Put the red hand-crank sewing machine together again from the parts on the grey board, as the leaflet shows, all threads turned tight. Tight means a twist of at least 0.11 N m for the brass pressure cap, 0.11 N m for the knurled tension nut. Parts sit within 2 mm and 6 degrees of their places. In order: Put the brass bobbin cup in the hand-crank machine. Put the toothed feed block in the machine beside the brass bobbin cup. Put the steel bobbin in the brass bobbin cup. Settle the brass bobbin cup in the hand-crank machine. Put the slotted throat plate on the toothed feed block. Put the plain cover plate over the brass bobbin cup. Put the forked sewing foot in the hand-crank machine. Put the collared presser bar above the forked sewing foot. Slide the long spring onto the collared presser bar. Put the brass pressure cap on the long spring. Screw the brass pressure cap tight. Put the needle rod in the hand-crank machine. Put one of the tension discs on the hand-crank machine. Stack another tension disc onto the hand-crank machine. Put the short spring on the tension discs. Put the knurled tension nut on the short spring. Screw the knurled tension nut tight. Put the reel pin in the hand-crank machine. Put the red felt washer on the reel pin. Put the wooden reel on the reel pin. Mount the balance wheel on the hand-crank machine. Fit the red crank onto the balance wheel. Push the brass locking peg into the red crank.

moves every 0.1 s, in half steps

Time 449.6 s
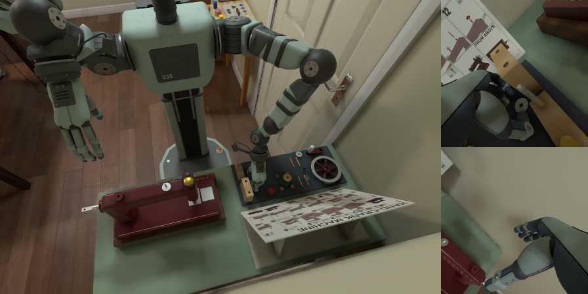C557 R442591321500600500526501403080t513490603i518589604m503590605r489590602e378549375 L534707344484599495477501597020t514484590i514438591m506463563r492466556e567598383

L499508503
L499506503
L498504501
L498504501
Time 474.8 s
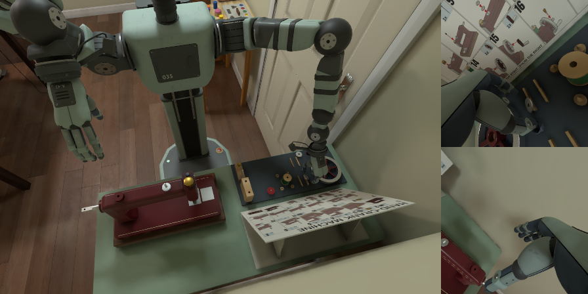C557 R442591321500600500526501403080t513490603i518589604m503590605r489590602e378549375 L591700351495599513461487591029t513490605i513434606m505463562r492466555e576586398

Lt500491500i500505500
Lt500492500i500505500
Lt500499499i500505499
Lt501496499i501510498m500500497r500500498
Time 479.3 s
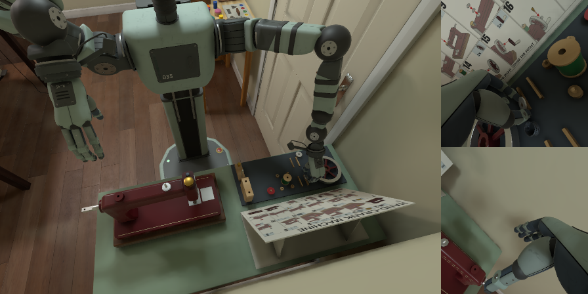C557 R442591321500600500526501403080t513490603i518589604m503590605r489590602e378549375 L591704351497600506470494595009t512477605i513446606m505464562r492466555e578591400

Lt501493498i501506498m500500497
Lt501494499i501506499m500500497r500500498
hold
Lr500499498
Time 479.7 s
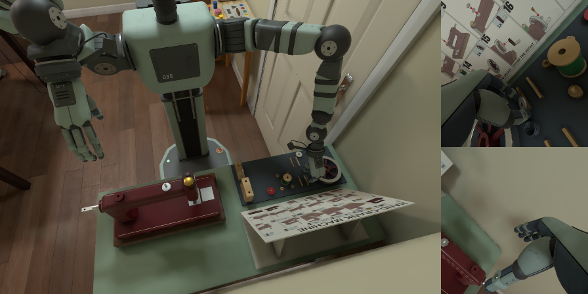C557 R442591321500600500526501403080t513490603i518589604m503590605r489590602e378549375 L591704351497600506470494595009t512477605i513446606m505463558r492466552e578591400

L497496502
L497494502
L498490501
L498488501
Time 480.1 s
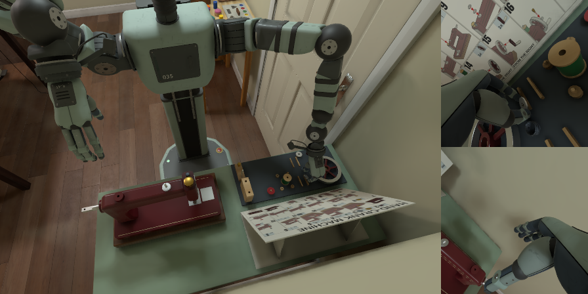C557 R443591321500600500526501403080t513490603i518589604m503590605r489590602e378549375 L591703351497600506470494595008t512475605i513447606m505463558r492466551e578590400

L497486502t501494498i501507498
L499484503
L499484503t500498499
L498486501t500499500
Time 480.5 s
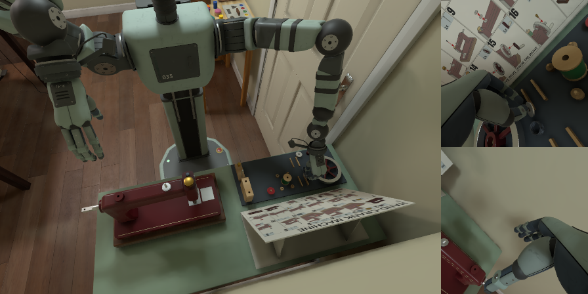C557 R442591321500600500526501403080t513490603i518589604m503590605r489590602e378549375 L590701352497600506470494595000t513470603i514453604m505464557r492466551e578587401

L498490501t499502501i499499501m500500505r500501505
Lt500500501i500500501
L498498501t500499501i500501501
L498498501t500497501i500503501
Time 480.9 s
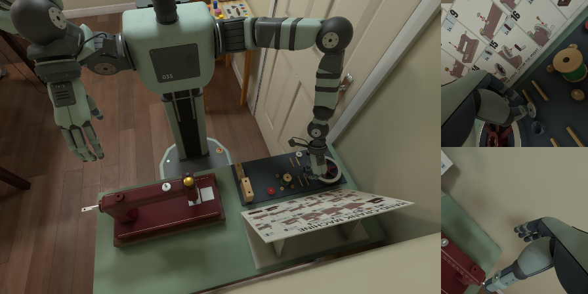C557 R442591321500600500526501403080t513490603i518589604m503590605r489590602e378549375 L590700351497600506470494595000t513470604i514453605m505464562r492467555e578586401

Lt500496500i500504500
L498498504t500503500i500496500
L496498512503500501500t500508500i499491499
L494498521t500511500i499487500
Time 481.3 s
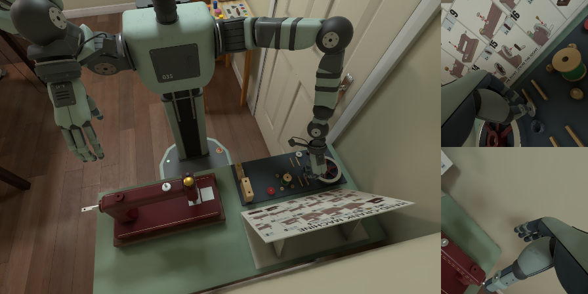C557 R442591321500600500526501403080t513490603i518589604m503590605r489590602e378549375 L590700352497600507470493595000t513471604i514452605m505463562r492466555e578586401

L495498525504500499500t500509500i499490500
L495496525506500501500
L492496524506500501500
L493498526506500501500
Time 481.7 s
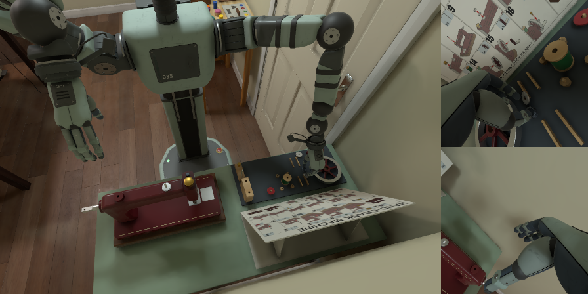C557 R442591321500600500526501403080t513490603i518589604m503590605r489590602e378549375 L589699358497599510470489595013t513479604i513442605m505463562r492466555e578584403

L495498525506500501500
L495498525506498501500
L496498522504498499500
L495498518504500499500
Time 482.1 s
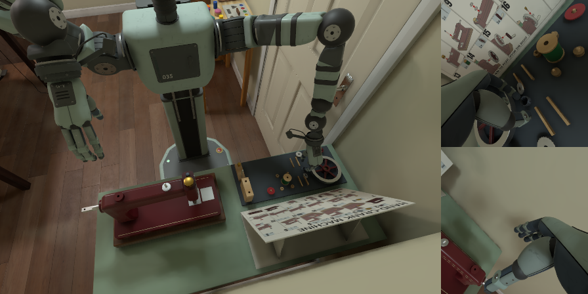C557 R442591321500600500526501403080t513490603i518589604m503590605r489590602e378549375 L588699363496599514469485594014t513479604i513442605m505463562r492466555e578583404

L495498511
hold
hold
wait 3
L499502503
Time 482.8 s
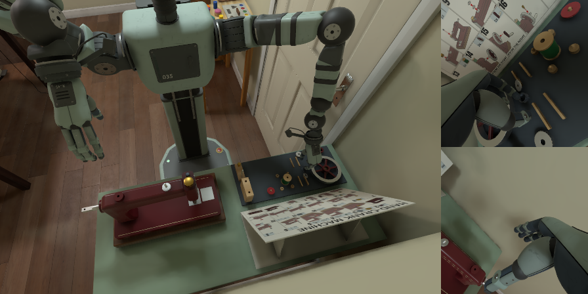C557 R442591321500600500526501403080t513490603i518589604m503590605r489590602e378549375 L588699364496599516470484594014t513479604i513442605m505463562r492466555e578582404

L499506503
L499508503
L498508501
L497506502
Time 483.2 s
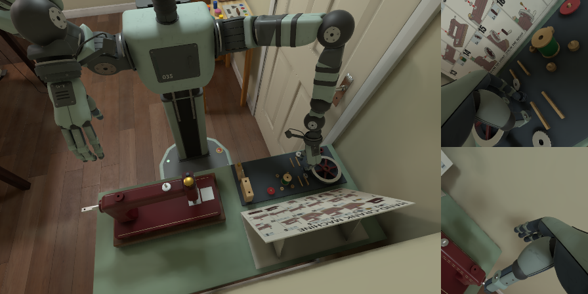C557 R442591321500600500526501403080t513490603i518589604m503590605r489590602e378549375 L588701364496599515470484594014t513479604i513442605m505463562r492466555e578584404

L498504504
L498504504
L498504501
hold
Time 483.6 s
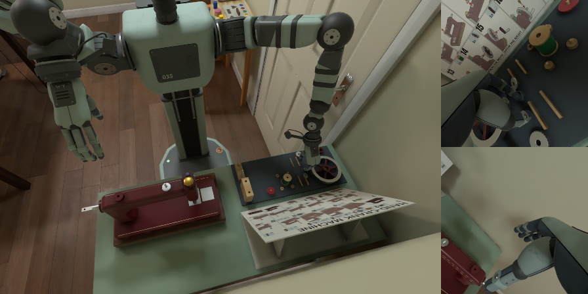C557 R442591321500600500526501403080t513490603i518589604m503590605r489590602e378549375 L588703364496599516470484594014t513479604i513442605m505463562r492466555e578585403

L498500501
hold
hold
L491498501
L484498498
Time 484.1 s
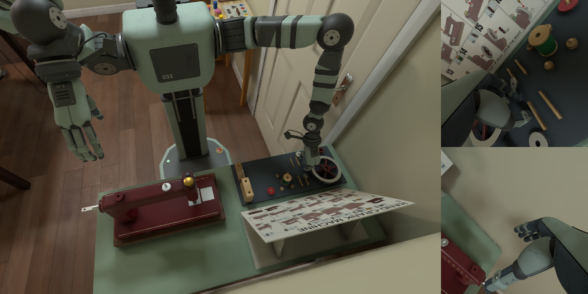C557 R442591321500600500526501403080t513490603i518589604m503590605r489590602e378549375 L588703364496599515470484594014t513479604i513442605m505463562r492466555e578585403

L479498497
L478498496
L478498496
L477498498501500502500
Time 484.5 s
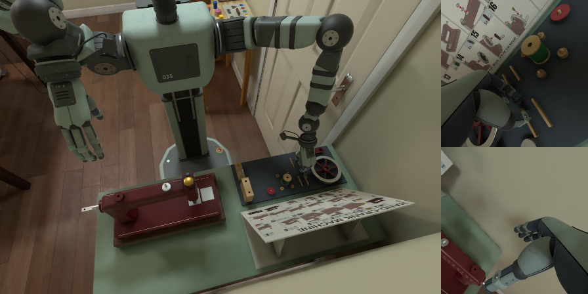C557 R442591321500600500526501403080t513490603i518589604m503590605r489590602e378549375 L583703363496599516470484594014t513479604i513442605m505463562r492466555e577585401

L478498500
L478498500
L478498503
L479498504
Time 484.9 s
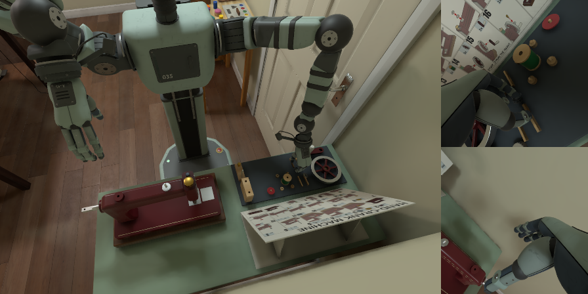C557 R442591321500600500526501403080t513490603i518589604m503590605r489590602e378549375 L579703363495599516470483594014t513479604i513442605m505463562r492466555e576584400

L479498509
L482498512
L483498514
L484500516
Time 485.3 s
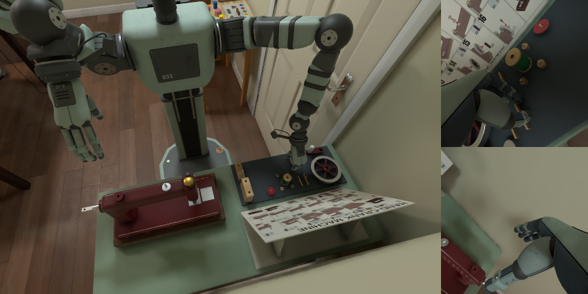C557 R442591321500600500526501403080t513490603i518589604m503590605r489590602e378549375 L575703365495599516470483594014t513479604i513442605m505463562r492466555e576584400

L485500517
L486498519
L487498521
L488498518
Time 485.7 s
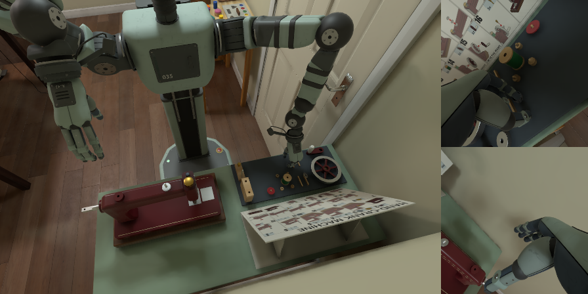C557 R442591321500600500526501403080t513490603i518589604m503590605r489590602e378549375 L572703369495599516470483594014t513479604i513442605m505463562r492466555e577584401

L494494509
L498488501
L501480497e499486510
L499476498e498482511
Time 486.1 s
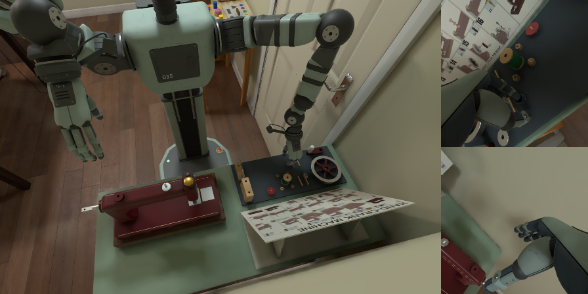C557 R442591321500600500526501403080t513490603i518589604m503590605r489590602e378549375 L571701369495599516470483594014t513479604i513442605m505463562r492466555e577582402

L498484501e496488505
Le497496499
hold
L500498500
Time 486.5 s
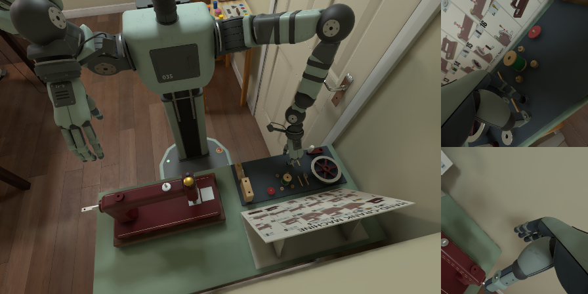C557 R442591321500600500526501403080t513490603i518589604m503590605r489590602e378549375 L571699369495599516470483594014t513479604i513442605m505463562r492466555e576580403

L502498499t500501500i500499500
L509498492496500498500
L519498485493498497500
L526498478492498498500t500501500i500499500
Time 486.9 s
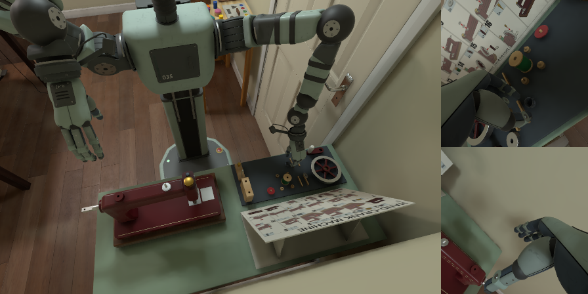C557 R442591321500600500526501403080t513490603i518589604m503590605r489590602e378549375 L574698366496599513469487594015t513480604i513441605m505463562r492466555e577580404

L533498473491500497500
L536500471491500497500
L538498470491498497500
L534498472491498497500
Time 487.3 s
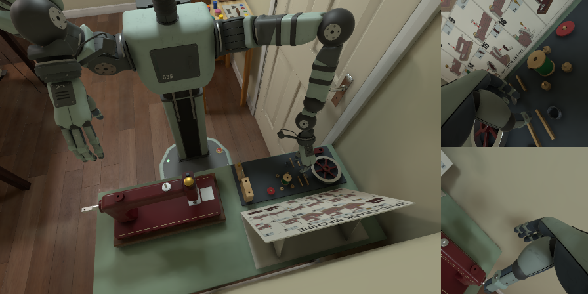C557 R442591321500600500526501403080t513490603i518589604m503590605r489590602e378549375 L583698359498600506468494595016t513481604i513441605m505463562r492466555e578583404

L533498473491500497500
L526502478493500497500
L521504484
L516504487
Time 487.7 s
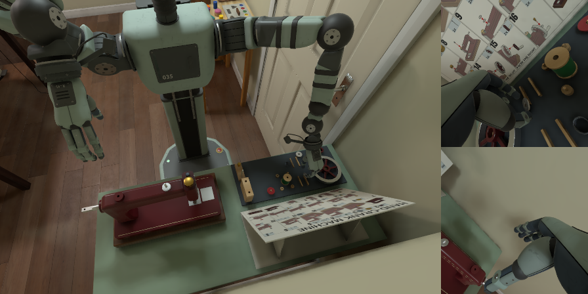C557 R442591321500600500526501403080t513490603i518589604m503590605r489590602e378549376 L589699355500600502468498595016t513481604i513441605m505463562r492466555e579586404

L512504489499500498500
L506502494
hold
L498498501
hold
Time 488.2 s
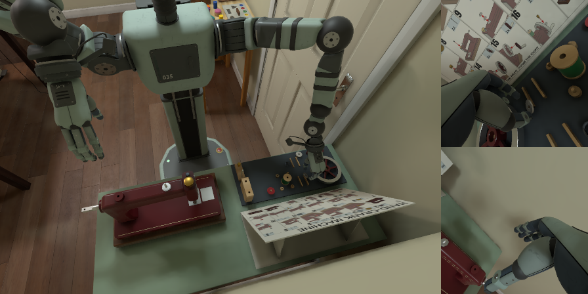C557 R442591321500600500526501403080t513490603i518589604m503590605r489590602e378549376 L590700353500600502468498595016t513481604i513441605m505463562r492466555e579587403

hold
L499502503
L499508503499500498500
L497510502
L498510504501500497500
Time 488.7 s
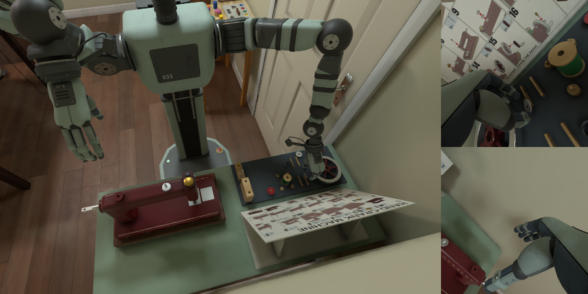C557 R442591321500600500526501403080t513490603i518589604m503590605r489590602e378549376 L590702353501600501468499595016t513481604i513441605m505463562r492466555e579589402

L499508503
L498506501
L498504501
L498504501
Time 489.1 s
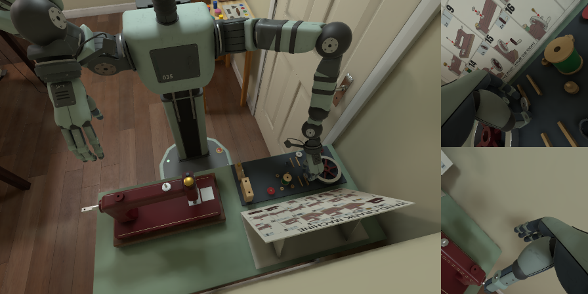C557 R442591321500600500526501403080t513490603i518589604m503590605r489590602e378549376 L590704353502600502468499595016t513481604i513441605m505463562r492466555e579590401

L498504501
L498504501
hold
hold
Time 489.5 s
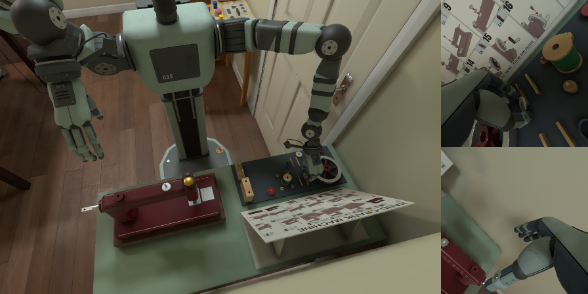C557 R442591321500600500526501403080t513490603i518589604m503590605r489590602e378549376 L590705353502600502468499595016t513481604i513441605m505463562r492466555e579591401

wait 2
Lt500499500i500502500
Lt500495500i500505500
hold
Li500506500
hold
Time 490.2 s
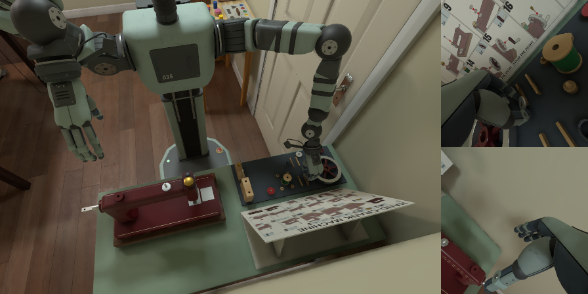C557 R442591321500600500526501403080t513490603i518589604m503590605r489590602e378549376 L590705353502600502468499595011t513477604i513445606m505463562r492466555e579591401

Li500504499m500500499r500500499
Lm500500498r500499498
Lt500496499i500505499r500500498
Lt500495499i500504499m500500498r500500498
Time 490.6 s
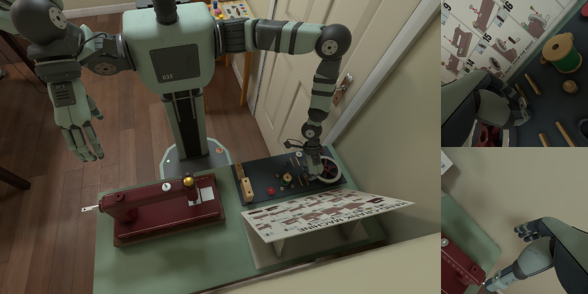C557 R442591321500600500526501403080t513490603i518589604m503590605r489590602e378549376 L590705353502600502468499595010t513478605i513446606m505463561r492466554e579591401

Lt500496499r500500499
hold
hold
L499496503
L499492503
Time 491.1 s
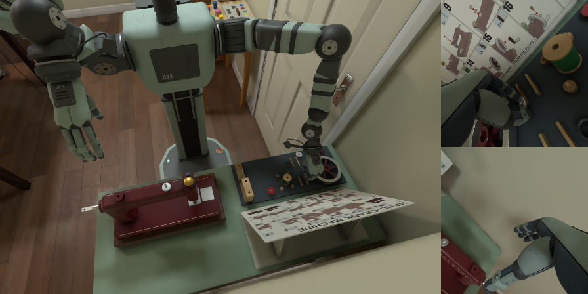C557 R442591321500600500526501403080t513490603i518589604m503590605r489590602e378549376 L590705353502600502468499595010t512478604i513446606m505463560r492466553e579591401

L499490503
L499488503
L498486501
L498484501
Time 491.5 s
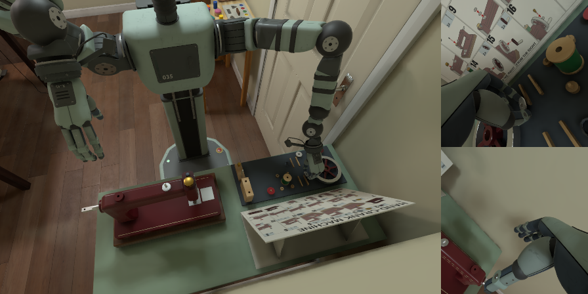C557 R442591321500600500526501403080t513490603i518589604m503590605r489590602e378549376 L590702353502600502468499595010t512478604i513446606m505463560r492466553e579589402

L498484501
L498484501
hold
hold
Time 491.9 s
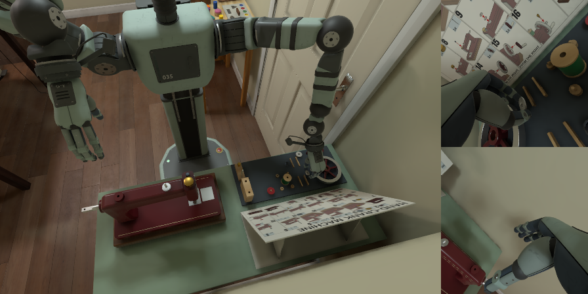C557 R442591321500600500526501403080t513490603i518589604m503590605r489590602e378549376 L590700354502600502468499595010t512478604i513446606m505463560r492466553e579587403

hold
hold
hold
L498496501
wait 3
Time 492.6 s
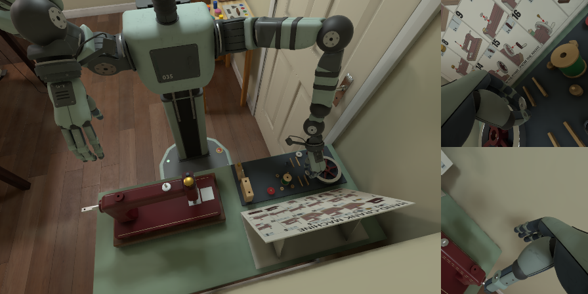C557 R442591321500600500526501403080t513490603i518589604m503590605r489590602e378549376 L591699353502600502468499595010t512478604i513446606m505463560r492466553e579586403

L496488501
L490476499500502500500
L476468497499504498500
L460462491498508497500
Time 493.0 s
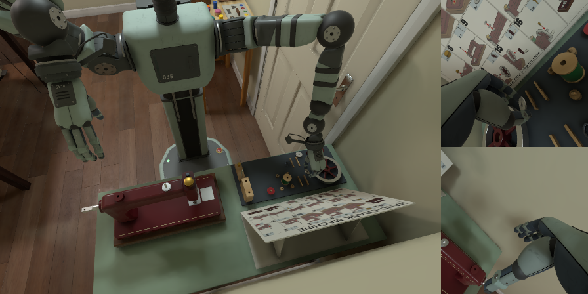C557 R443591321500600500526501403080t513490603i518589604m503590605r489590602e378549376 L588695353502600501469499595010t512478604i513446606m505463560r492466553e577583403

L442456486497512495500
L428448483497516492500e477458494
L417444481496520491500e472454490
L412442479496524491500
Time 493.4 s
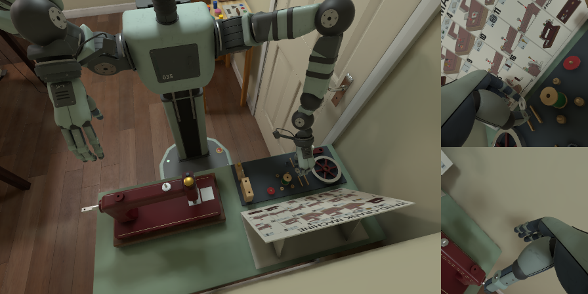C557 R442591321500600500526501403080t513490603i518589604m503590605r489590602e378549375 L573685349508600498481503598010t513478604i513446606m505463560r492466553e572573402

L412444479495526489500
L409442479492528488500
L409444479492530488500
L410446481494532487500
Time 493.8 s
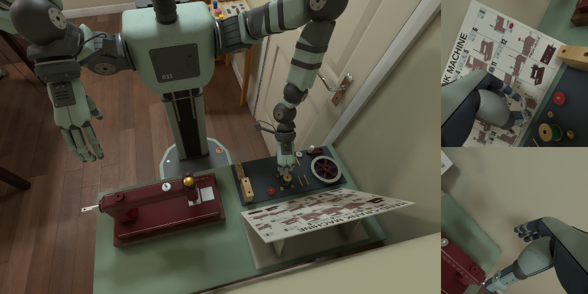C557 R442591321500600500526501403080t513490603i518589604m503590605r489590602e378549375 L554672343516598491503509600010t513478604i513446606m505463560r492466553e562563398

L409446479494532487500
L409446479494532487500
L410448481494534487500
L408448482494534487500
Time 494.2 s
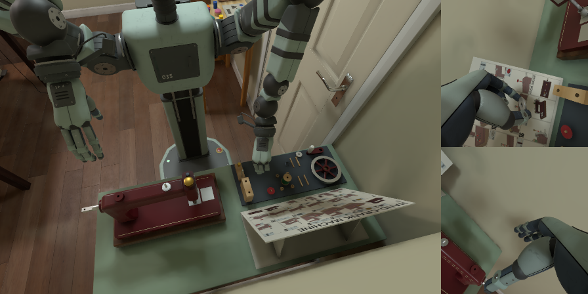C557 R442591321500600501526501403080t513490603i518589604m503590605r489590602e378549375 L534660338522596481529512595010t513478604i513446606m505463560r492466553e548553396

L408448482491534487500
L409450479491534487500
L409452479494534487500
L407452480494532487500
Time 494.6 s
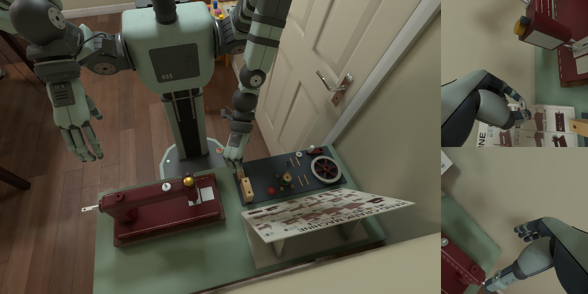C557 R442591321500600500526501403080t513490603i518589604m503590605r489590602e378549375 L513649332526592470554512584010t513478604i513446606m505463560r492466553e533546396

L406454481492532488500
L405460479492530488500
L403466478494530487500
L402472476495528489500
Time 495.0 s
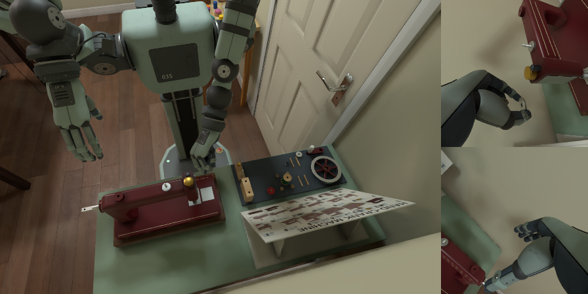C557 R442591321500600500526501403080t513490603i518589604m503590605r489590602e378549375 L492640327527587459573509568010t513478604i513446606m505463560r492466553e518542398

L402484476494524492500e451510484
L405498477494522492500e469522468
L417510481496518493500e479530458
L431520483495514496500e486532454
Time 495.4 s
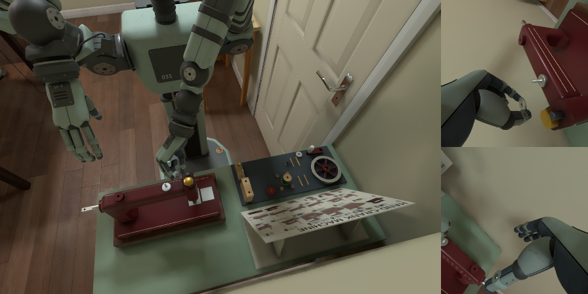C557 R442591320500600501526501403080t513490603i518589604m503590605r489590602e378549375 L471639321525584452583506555010t513478604i513446606m505463560r492466553e509546393

L450522486496510498500e487532458
L467520491498508497500e491526468
L484512498e497516481
L495502503e502508492
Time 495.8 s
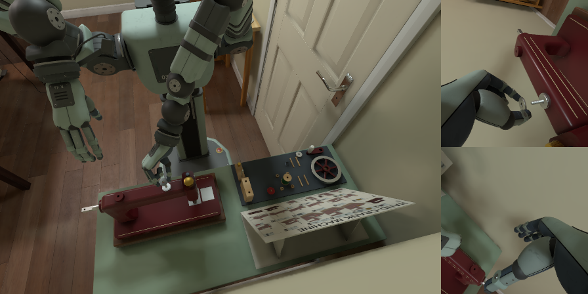C557 R442591320500600501526501403080t513490603i518589604m503590605r489590602e378549375 L463644318524583449587505550010t513478604i513446606m505463560r492466553e507551386

Le503504498
hold
hold
hold
L504500502
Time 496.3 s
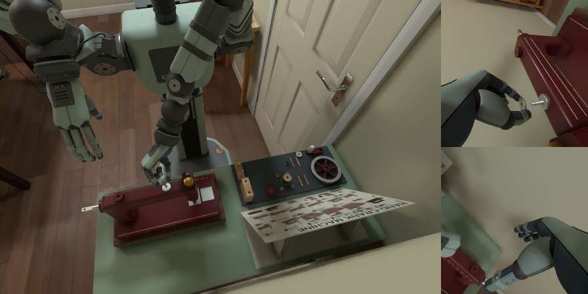C557 R442591321500600500526500403080t513490603i518589604m503590605r489590602e378549375 L462644318524583449587505550010t513478604i513446606m505463560r492466553e508551386

L505500504
L505498504
hold
hold
